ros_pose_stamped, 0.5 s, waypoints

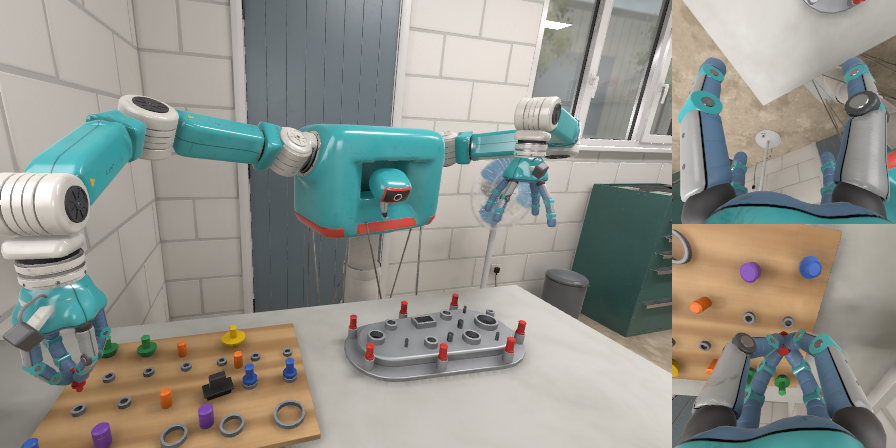R 360 -697 954, 0 0 -100, -79 -61 0, 5, tips 0 -9 122, 9 0 122, 0 10 123, -10 0 123. L 412 122 1092, 0 0 -100, 0 -100 0, 126, tips 0 73 123, 73 0 123, 0 -73 123, -73 0 123. Base. Camera 812 -593 1253, -83 49 -27, 50 86 4
right_pose: {position: {x: 0.3601, y: -0.6967, z: 0.9540}, orientation: {x: 0.897, y: -0.442, z: 0.000, w: 0.002}}
right_gripper: {position: 0.0055}
right_thumb: {thumb_x: 0.0000, thumb_y: -0.0092, thumb_z: 0.1222}
right_index: {index_x: 0.0088, index_y: 0.0000, index_z: 0.1223}
right_middle: {middle_x: 0.0000, middle_y: 0.0097, middle_z: 0.1228}
right_ring: {ring_x: -0.0101, ring_y: 0.0000, ring_z: 0.1228}
left_pose: {position: {x: 0.4124, y: 0.1218, z: 1.0924}, orientation: {x: -1.000, y: 0.000, z: 0.000, w: 0.000}}
left_gripper: {position: 0.1261}
left_thumb: {thumb_x: 0.0000, thumb_y: 0.0727, thumb_z: 0.1231}
left_index: {index_x: 0.0728, index_y: 0.0000, index_z: 0.1231}
left_middle: {middle_x: 0.0000, middle_y: -0.0728, middle_z: 0.1231}
left_ring: {ring_x: -0.0728, ring_y: 0.0000, ring_z: 0.1231}
base: {forward: 0.0000, left: 0.0000, turn_left: 0.000}

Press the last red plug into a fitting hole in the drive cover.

right_pose: {position: {x: 0.3770, y: -0.5955, z: 0.9937}, orientation: {x: 0.897, y: -0.442, z: -0.001, w: 0.002}}
right_gripper: {position: 0.0000}
right_thumb: {thumb_x: 0.0000, thumb_y: 0.0108, thumb_z: 0.1081}
right_index: {index_x: -0.0192, index_y: 0.0000, index_z: 0.1003}
right_middle: {middle_x: 0.0000, middle_y: -0.0203, middle_z: 0.0998}
right_ring: {ring_x: 0.0198, ring_y: 0.0000, ring_z: 0.1000}
left_pose: {position: {x: 0.4123, y: 0.1221, z: 1.0924}, orientation: {x: -1.000, y: 0.000, z: 0.000, w: 0.000}}
